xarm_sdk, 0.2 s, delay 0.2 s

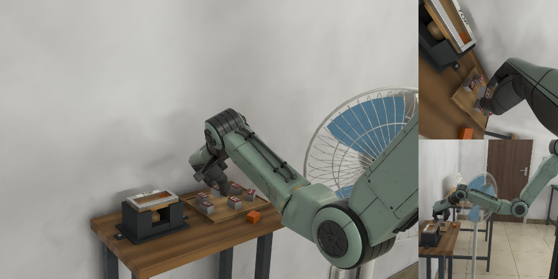R 695 -275 74, -9 -50 -86, 97 -23 3, 13, tips 20 34 148, 20 80 150, 8 53 81, -13 48 72. Camera 57 592 563, 58 -75 -32, -78 -62 3
arm.set_servo_cartesian([694.5, -274.6, 74.4, 178.1, 30.2, 75.9])
arm.set_gripper_position(98)
arm.move_thumb(20.0, 34.1, 148.0)
arm.move_index(20.2, 80.0, 149.5)
arm.move_middle(8.1, 53.0, 81.3)
arm.move_ring(-12.9, 48.5, 72.5)

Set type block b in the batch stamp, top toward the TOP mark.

arm.set_servo_cartesian([675.4, -234.4, 87.2, 178.1, 29.8, 105.6])
arm.set_gripper_position(0)
arm.move_thumb(20.9, 47.4, 144.3)
arm.move_index(22.3, 65.4, 145.6)
arm.move_middle(8.2, 52.9, 77.1)
arm.move_ring(-13.5, 50.0, 68.5)
